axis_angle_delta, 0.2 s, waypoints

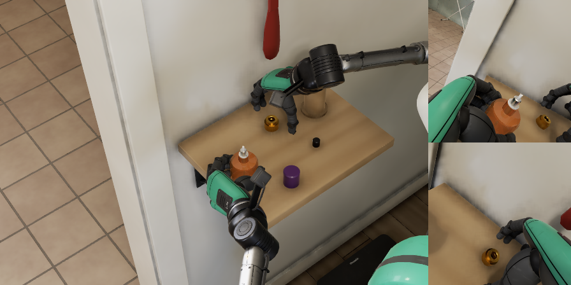R 522 -183 42, 2 1 -100, 97 -22 2, 77, tips 15 1 125, 24 92 125, 6 93 126, -10 40 66, -21 39 60. L 503 -40 39, 19 -90 -40, -98 -20 -2, 44, tips 15 -14 124, 21 -72 125, 4 -74 126, -12 -74 122, -27 -89 109. Camera -20 659 1083, 43 -51 -74, -80 -59 -6

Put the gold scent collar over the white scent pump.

right position: 0.4 -0.1 -1.0; gripper: 7.0; thumb: 0.0 0.3 0.0; index: 0.0 -0.5 0.0; middle: 0.0 -0.5 0.0; ring: 0.0 0.0 0.0; little: -0.1 0.0 0.0
left position: 0.1 0.1 -0.3; rotation: -0.14 0.90 0.42 0.6; gripper: 3.0; thumb: 0.0 -2.9 -0.6; index: -0.1 1.6 -0.4; middle: 0.0 1.1 -0.3; ring: 0.1 0.5 -0.1; little: -0.3 -0.1 0.0
